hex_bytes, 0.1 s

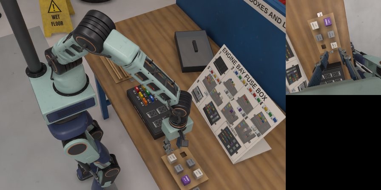R 113 1045 584, -1 100 2, -89 0 -46, 42. Base. Camera 1156, 0 78 63, 100 1 0

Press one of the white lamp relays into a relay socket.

82881C851800800800B21800800800
